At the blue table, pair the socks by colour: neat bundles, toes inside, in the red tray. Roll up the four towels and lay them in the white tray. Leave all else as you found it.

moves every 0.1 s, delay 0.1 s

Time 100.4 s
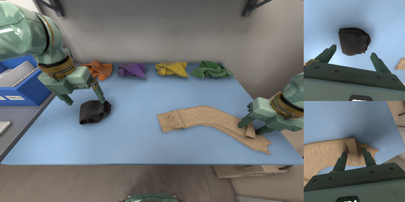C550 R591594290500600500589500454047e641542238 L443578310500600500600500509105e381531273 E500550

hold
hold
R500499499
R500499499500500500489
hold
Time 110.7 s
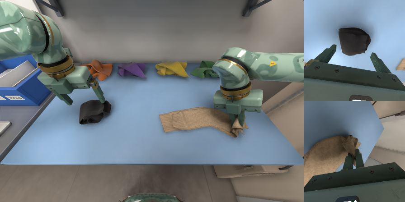C550 R579588293544582465565443449009e619529279 L443577310500600500600500509105e381530273 E500550

R494504504493500492500e474489519
R495507504495500493500
R495509503496500494500
R496509502497500495500
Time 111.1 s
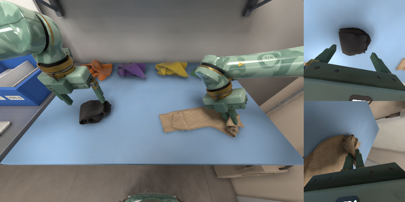C550 R577590295554573457557431455009e608524287 L443577310500600500600500509105e381530273 E500550

R497505501498500497500
R499501500
hold
hold
R500500500
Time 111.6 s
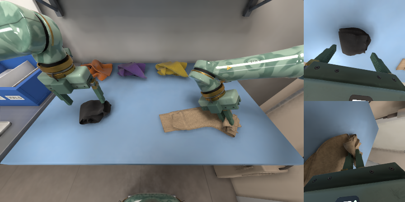C550 R576592295557569455554428457009e604526290 L443577310500600500600500508105e381530273 E500550

hold
R500499499500500500507
R501498498
R502497498500500500513
R503497498
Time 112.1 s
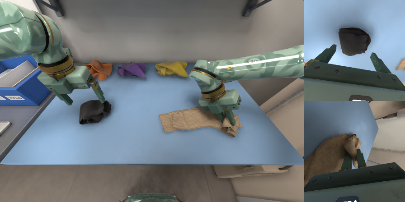C550 R576591295556569455554428457022e605526290 L443577310500600500600500509105e381531273 E500550

R500495499
R495490503
R491485507
R489484508
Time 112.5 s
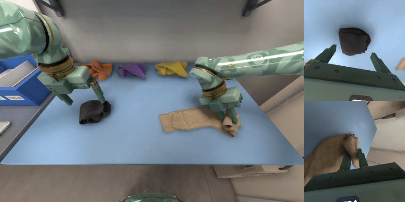C550 R575588296556569455554428457022e604524290 L443577310500600500600500509105e381531273 E500550

R491486506501500502503
R497490502505500507500
R502494498508500511504
R504496496510500512500
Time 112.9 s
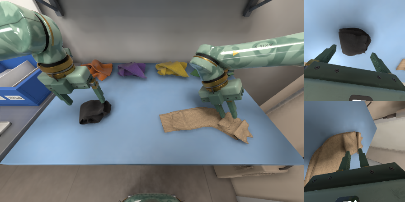C550 R572583298552575459559434453029e603520289 L443578310500600500600500509105e381530273 E500550

R504496497510500512500
R503496498509500512500
R503496497509500512505
R503495497510500512500
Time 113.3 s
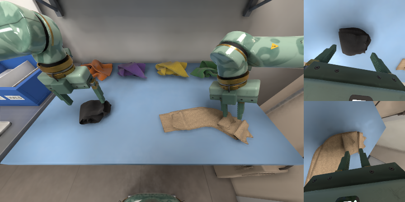C550 R574582297537588470569453446034e615523281 L443577310500600500600500509105e381531273 E500550

R504496497510500512500
R504500497510500512500
R505503496510500513500
R505504495510500513500
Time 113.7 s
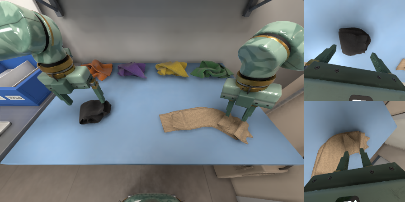C550 R575581296520597484576474440034e626527270 L443577310500600500600500509105e381531273 E500550

R505504495510500513500
R505504496510500513500
R506503496510500513500
R506503496510500513500
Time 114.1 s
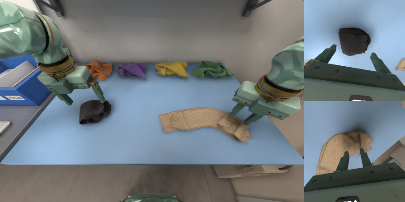C550 R577583294501600499579499438034e635534256 L443577310500600500600500509105e381531273 E500550

R505503496510500513500
R505503495510500513500
R504502496509500511500
hold
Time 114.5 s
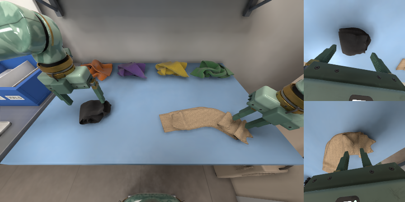C550 R579585292482597514576522440034e640540238 L443577310500600500600500509105e381531273 E500550

R501499499
R500499500500500500500
hold
R502502497499500499513
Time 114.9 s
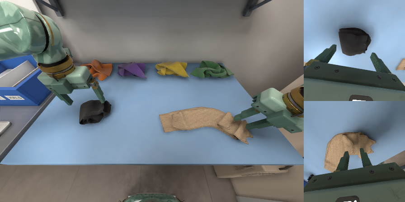C550 R580585292479596516576526440034e641541232 L443577310500600500600500509105e381531273 E500550

R506507493497500496500
R509511489495500494513
R510512486495500493500
R509510488495500494500
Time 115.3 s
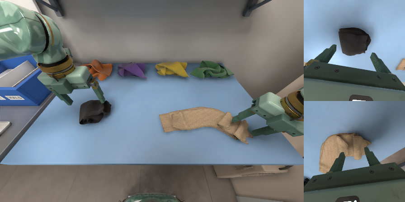C550 R582588289485598511577519439060e641541232 L443577310500600500600500509105e381531273 E500550

R505505493497500496500
hold
hold
R500500500
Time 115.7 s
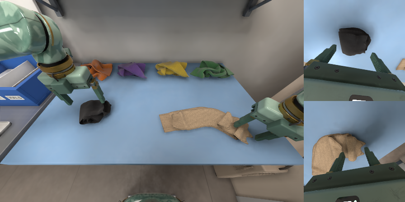C550 R584590286490599508578513439060e641541232 L443577310500600500600500509105e381531273 E500550

R500502500
R500504500
R500505499
R500505499
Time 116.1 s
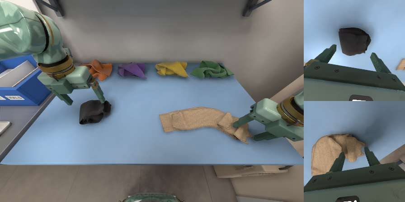C550 R584591287490599508578513439060e641541232 L443577310500600500600500509105e381531273 E500550

R500506500
R500506500
R500506500
R500505499
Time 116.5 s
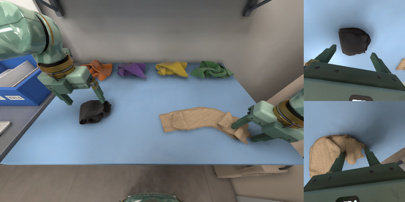C550 R584594287490599508578513439060e641542232 L443577310500600500600500509105e381531273 E500550

R500505500
R500505500
R500499499
hold
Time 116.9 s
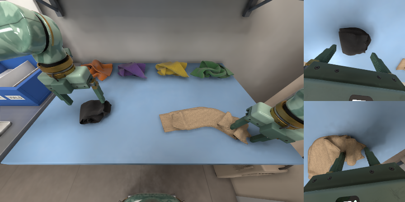C550 R584595287490599508578513439060e641542232 L443578310500600500600500509105e381531273 E500550

R500500500
hold
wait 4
R499501500500500500494
R498501501
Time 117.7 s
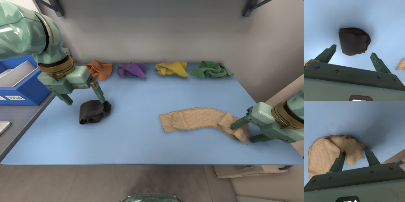C550 R584595287490599508578513439060e641542232 L443577310500600500600500509105e381531273 E500550

R497500502501500501487
R497500502502500502500
R497500501502500502494
R497500502501500502500
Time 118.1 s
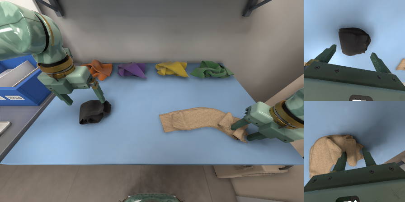C550 R583595287489599509578515439047e641542232 L443577310500600500600500509105e381531273 E500550

R497500502501500502494
R497500502502500503500
R497500502503500503493
R497501502503500503500
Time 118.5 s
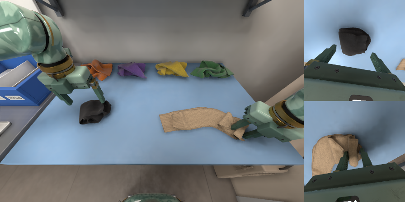C550 R582595288486598511577518439035e641542231 L443577310500600500600500509105e381531273 E500550

R497500502503500504494
R497500502503500505500
R497500502504500505494
R497500502505500506500
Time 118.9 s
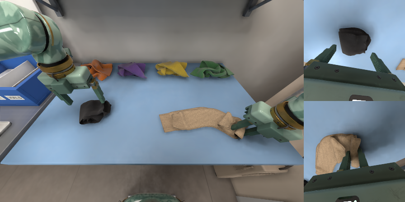C550 R581595289481597515576524440022e641542229 L443577310500600500600500509105e381531273 E500550

R497499501505500506492
R498500501503500504492
R500500500501500502495
R500500500
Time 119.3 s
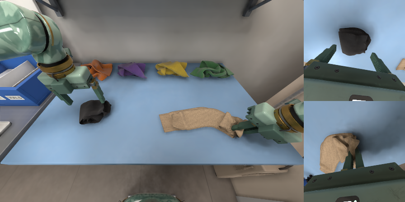C550 R580595290474594521574534442008e641543224 L443577310500600500600500509105e381531273 E500550

R500501500
hold
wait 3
R500501500
hold
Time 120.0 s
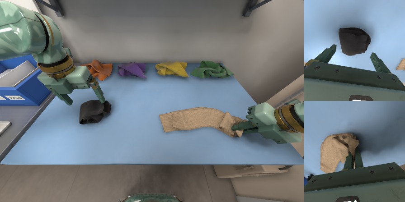C550 R580595290473594521574535442006e641543224 L443577310500600500600500509105e381531273 E500550

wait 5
R498497501496500495500
R496491503492500490500
R495488504491500487500
R495487504491500487500
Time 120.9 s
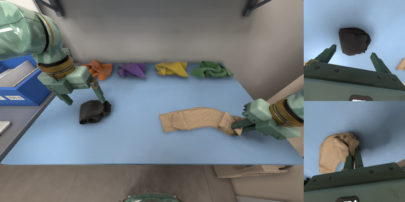C550 R579593291481597514576524440006e641542231 L443577310500600500600500509105e381530273 E500550

R494488504490500487500
R493490505490500487500
R492490505490500488500
R492490505490500488500
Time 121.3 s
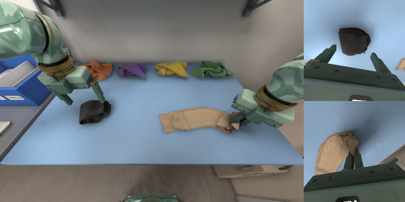C550 R576589293500600500579500438006e637538251 L443577310500600500600500509105e381530273 E500550

R493492506491500487500
R492495506491500487500
R492496506490500488500
R492496506490500488500
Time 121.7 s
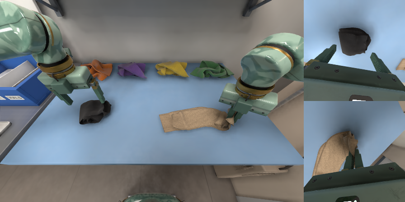C550 R573586296518597487577477440006e628533268 L443577310500600500600500509105e381530273 E500550

R492499506491500487500
R493501506491500487500
R493503505490500488500
R493503505490500488500
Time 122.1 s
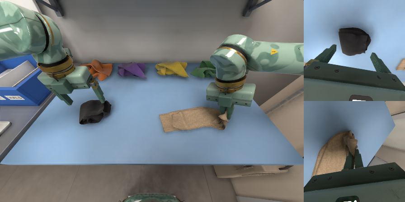C550 R570586299535589473570455444006e617528281 L443577310500600500600500509105e381530273 E500550

R494505504491500488500
R495507503491500488500
R496508503491499488500
R496507503491499489500
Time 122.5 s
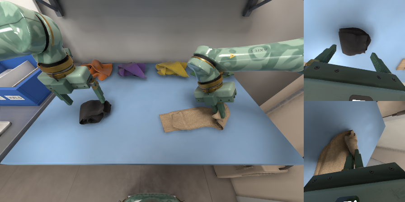C550 R568588300549579462562438451006e604525290 L443577310500600500600500509105e381530273 E500550

R497504502495500493500
hold
R501500499500500500500
hold
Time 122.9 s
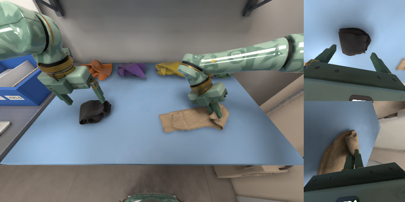C550 R567590301557570456555428457006e595525295 L443577310500600500600500508105e381530273 E500550

hold
R498501501
R497502502499500500500
R496503503
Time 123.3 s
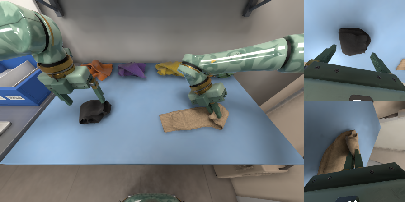C550 R566590302557570456555428457006e595525295 L443577310500600500600500509105e381531273 E500550

R496502502500501500510
R499499500500501500508
R502497498500500500506
R503496497
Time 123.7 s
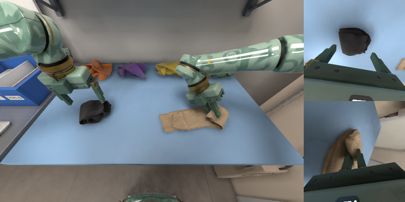C550 R566591302556569455554428457018e593525296 L443577310500600500600500509105e381531273 E500550

R502495498
R497491502
R492487505
R490485507
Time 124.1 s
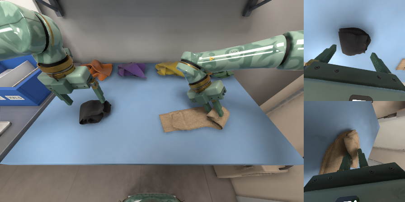C550 R565588303556569455555428457022e594524295 L443577310500600500600500509105e381531273 E500550

R491486506501500501503
R496490503504500505500
R502493499507500509505
R505495497509500512500
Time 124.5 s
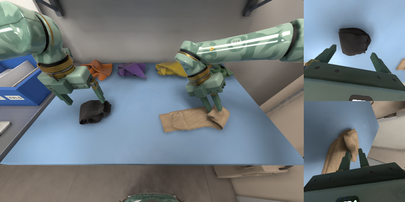C550 R562583305554572457557430456025e592520295 L443578310500600500600500509105e381530273 E500550

R505496497510500512503
R504496497510500512500
R504495497509500512503
R504494497509500512500
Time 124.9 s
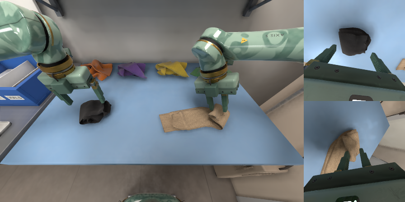C550 R564581304539587469568451446034e605522289 L443578310500600500600500509105e381531273 E500550

R504495497509500512500
R505499496510500512500
R506502495510500513500
R506504494510500513500
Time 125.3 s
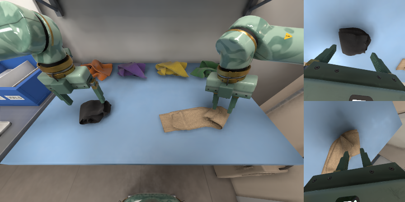C550 R566580303522596483576472441034e617526280 L443578310500600500600500509105e381531273 E500550

R506504495510500513500
R507503495510500513500
R507503495510500513500
R506503494510500513500
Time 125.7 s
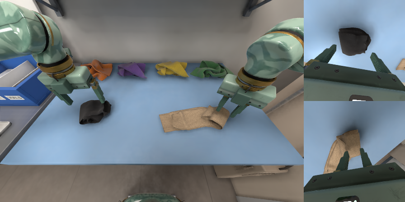C550 R568582301505600496579493439034e628533268 L443577310500600500600500509105e381531273 E500550

R506503494510500513500
R507503495510500513500
R506502495509500512500
R504501497506500508500
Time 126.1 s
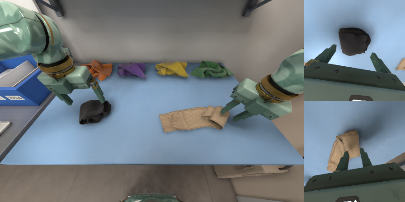C550 R571584298484598512577520440034e637538252 L443577310500600500600500509105e381531273 E500550

hold
hold
hold
R500513503501500500500
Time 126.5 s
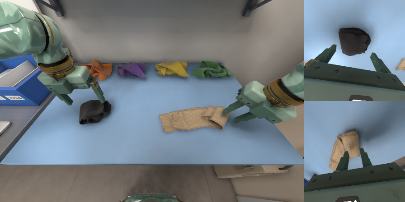C550 R572584298479597515576526440034e639540244 L443578310500600500600500509105e381531273 E500550

R500525507501501500500
R501520505
R500507502
R500500500501500500500
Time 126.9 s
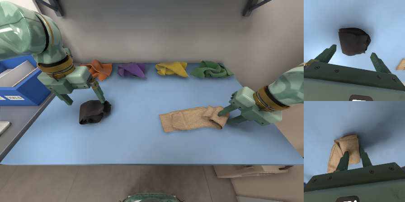C550 R572591300479597516576526440034e639541245 L443577310500600500600500509105e381530273 E500550

hold
hold
R500500499
R500502499
R500504499500500501500
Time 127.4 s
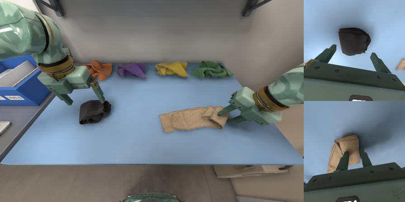C550 R572591300479596517576527440034e639541245 L443577310500600500600500509105e381531273 E500550

R500505500
R500505500
R500506500
R500506499
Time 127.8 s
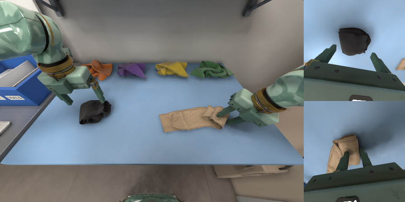C550 R572593300478596517575527440034e639542245 L443577310500600500600500509105e381531273 E500550

R500506500
R500506500
R500499500
hold
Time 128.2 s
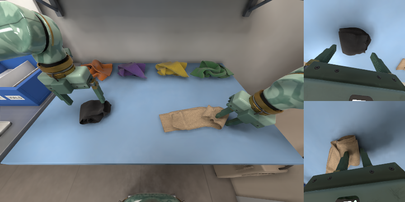C550 R572595300478596517575528440034e639542245 L443577310500600500600500509105e381531273 E500550

R500500500
hold
hold
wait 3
R500500500500500500496
